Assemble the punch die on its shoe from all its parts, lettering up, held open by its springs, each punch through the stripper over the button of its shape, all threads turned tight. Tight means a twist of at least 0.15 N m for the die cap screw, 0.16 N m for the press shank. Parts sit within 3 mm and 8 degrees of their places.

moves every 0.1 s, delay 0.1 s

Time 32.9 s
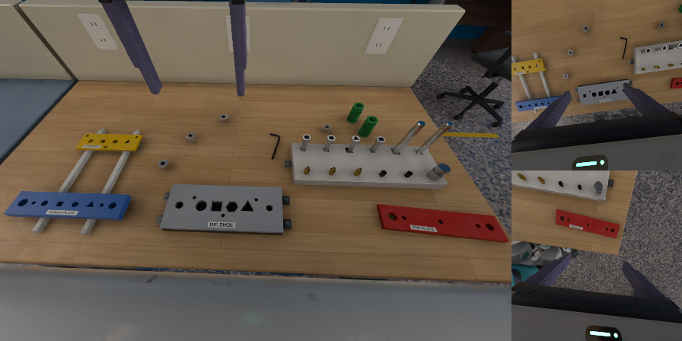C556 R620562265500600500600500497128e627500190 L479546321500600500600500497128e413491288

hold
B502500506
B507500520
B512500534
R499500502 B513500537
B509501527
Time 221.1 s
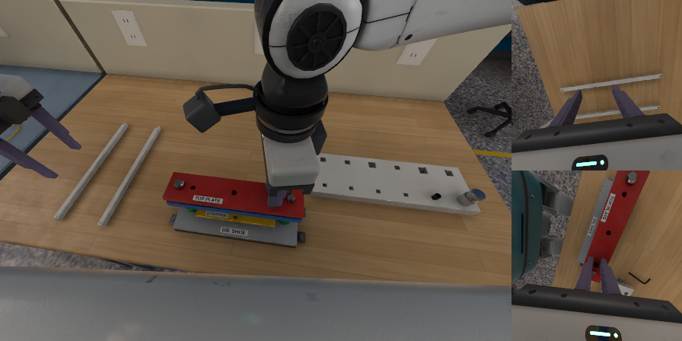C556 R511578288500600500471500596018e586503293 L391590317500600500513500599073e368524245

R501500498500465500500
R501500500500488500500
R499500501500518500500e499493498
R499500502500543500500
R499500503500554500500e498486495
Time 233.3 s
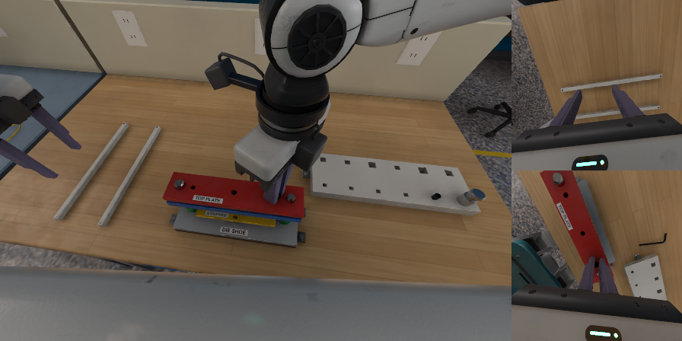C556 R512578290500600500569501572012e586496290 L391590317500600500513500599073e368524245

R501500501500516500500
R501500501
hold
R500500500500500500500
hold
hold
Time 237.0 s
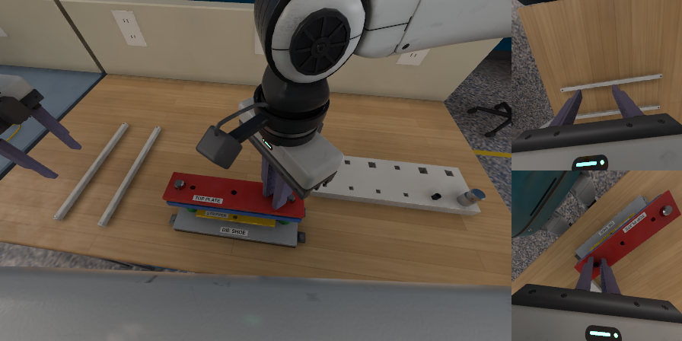C556 R512578288500600500436500577017e586505294 L391590317500600500513500599073e368524245

R500500501500519500500
R499500503500543500500
R499500503500553500500e499487496
R500501504500555500500
R501501504500556500500e499486494
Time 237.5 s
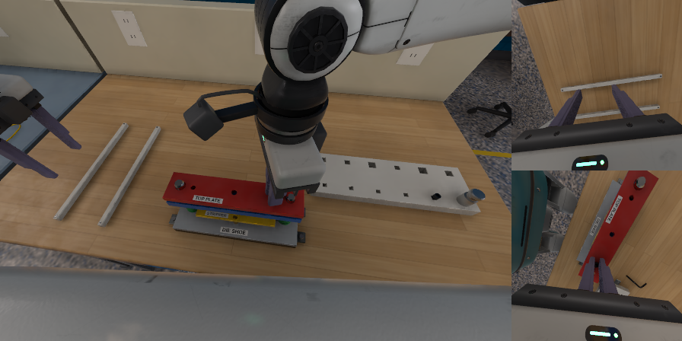C556 R511578289500600500503500600011e586501293 L391590317500600500513500599073e368524245

R501500504500556500500e499485493
R502500503500555499500e499486494
R503500503500552500507
R502500502500535500500
R501500501500512499500
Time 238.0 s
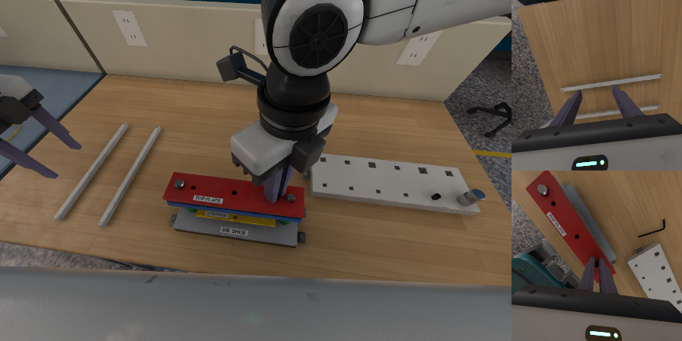C556 R512578290499600500582501557018e586495290 L391590317500600500513500599073e368524245

R500500499500481499500e499501501
R498500498500456500500
R498500497500446500500
R498500497500445500500e501513506
R499500497500445500500
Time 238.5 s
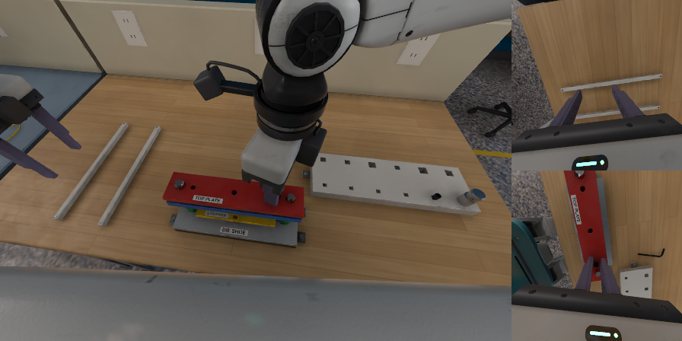C556 R511578289500600500533500594018e586499292 L391590317500600500513500599073e368524245

R500500497500445500500
R501501497500445500500e502513505
R501501497500448500491
R500500498500465500500
R500500499500488500500
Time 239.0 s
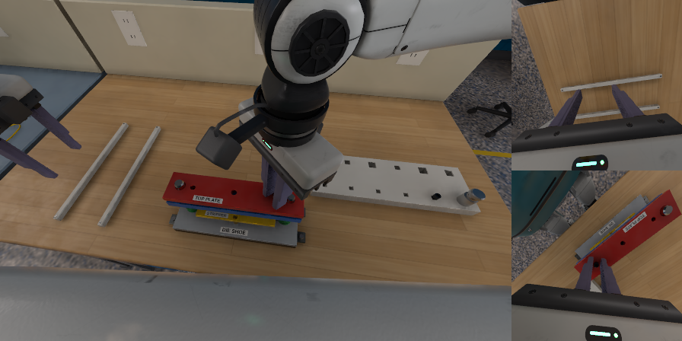C556 R512578288500600500439500579018e586506294 L391590317500600500513500599073e368524245

R500500501500518500500e500494498
R499500503500543500500
R499500504500554500500e499486495
R500500504500556500496e499485494
R501500504500556500500e500486494
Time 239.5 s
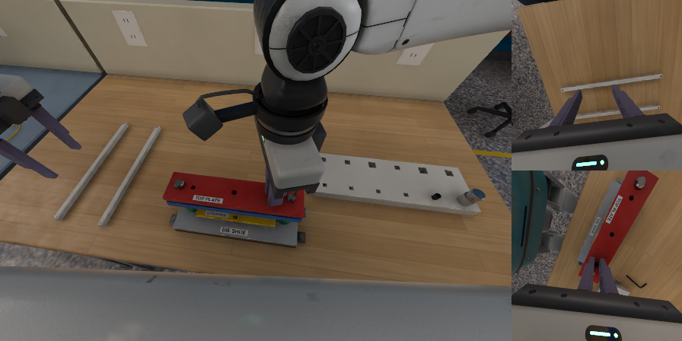C556 R511578289500600500503501600012e586501293 L391590317500600500513500599073e368524245

R502500504500555500500e500486494
R502500503500555500500e499486494
R503500503500552499510
R502500502500535499506
R502500501500516500500
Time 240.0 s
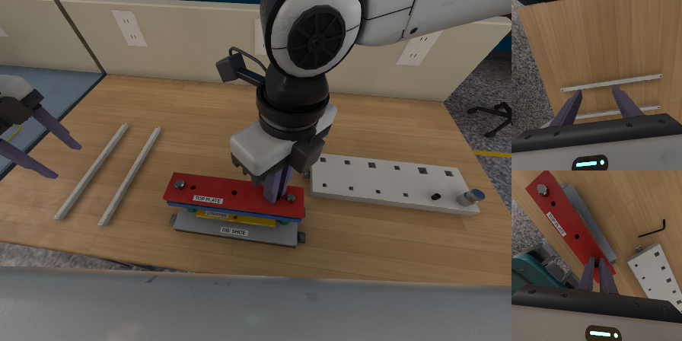C556 R512578290500600499582500557012e586495290 L391590317500600500513500599073e368524245

hold
R500500500
hold
hold
hold
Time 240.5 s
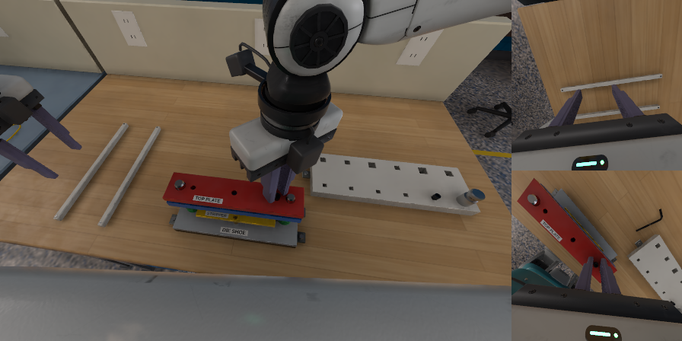C556 R512578290500600500584501554018e586495290 L391590317500600500513500599073e368524245

hold
R500493500
R502486500500500500510
R510482501500496500500
R520483502500490500500
R535491504500482500500e534505486
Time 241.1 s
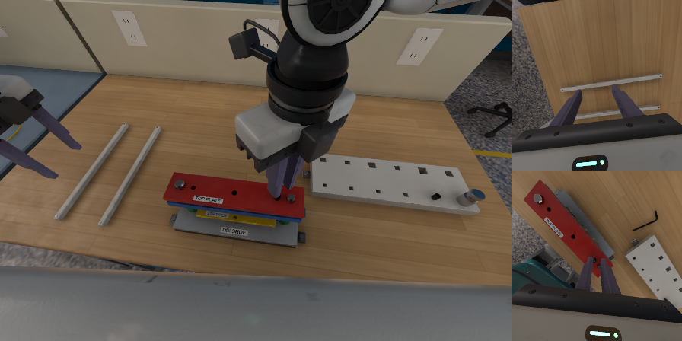C556 R517571291499600500580501560028e592494287 L391590317500600500513500599073e368524245

R548500506500475499500e546513482
R556506507500472499500e551522478
R558509506500470500500e552526472
R559512506500470499500e548527468
R559513506500470499500e543527464
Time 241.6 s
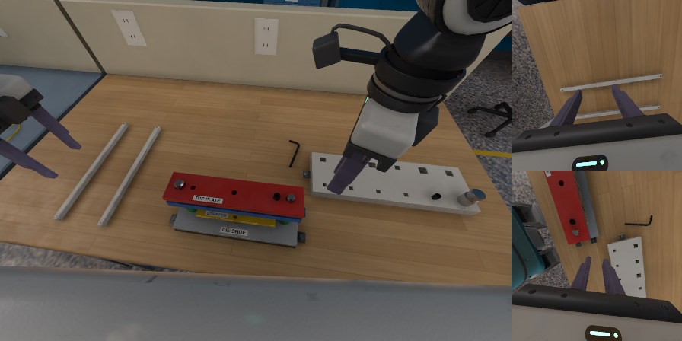C556 R546574294499600500539501592028e619505273 L391590317500600500513500599073e368524245

R558514507500470499500e538527461
R558516507500471499500e532526460
R557517507500471499500e527524459
R557518507501471499500e521523460
R557519507501471499500e516520462
